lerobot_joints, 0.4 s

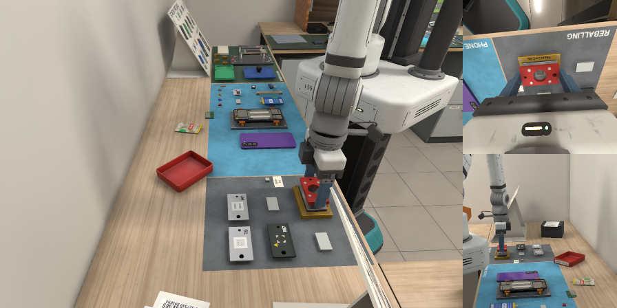R joints -31 40 131 1 10 -118, 387 195 831, -1 0 -100, 54 84 -1, 77. Torso joints 562. Base. Camera 801 463 1261, -46 -66 -60, -82 58 0
{"j1.pos": -30.7, "j2.pos": 40.1, "j3.pos": 130.7, "j4.pos": 1.1, "j5.pos": 9.7, "j6.pos": -117.6, "grip.pos": 70, "t1.pos": 561.5, "forward.pos": 0.0, "left.pos": 0.0, "turn_left.pos": 0.0}

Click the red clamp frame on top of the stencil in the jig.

{"j1.pos": -30.7, "j2.pos": 41.8, "j3.pos": 130.3, "j4.pos": 1.2, "j5.pos": 8.4, "j6.pos": -117.8, "grip.pos": 60, "t1.pos": 561.5, "forward.pos": -0.3, "left.pos": 0.0, "turn_left.pos": 0.0}
